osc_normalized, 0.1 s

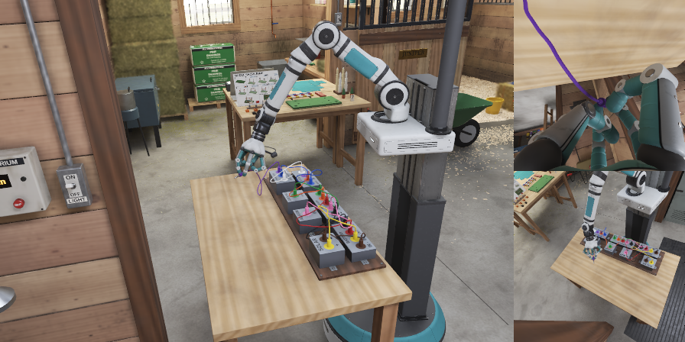R 675 36 197, 41 37 -83, 52 65 55, 27, tips 0 28 100, 26 -8 108, 13 13 148, -12 13 147, -26 -8 108. Base. Camera 620 1524 891, 0 -91 -42, -100 2 -5

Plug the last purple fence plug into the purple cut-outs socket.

[0.000, 0.000, 0.000, 0.000, 0.000, 0.000, 0.85, 0.000, 0.000, 0.000, 0.000, 0.000, 0.000, 0.000, 0.000, 0.000, 0.000, 0.000, 0.000, 0.000, 0.000, 0.000, 0.000, 0.000, 0.000]
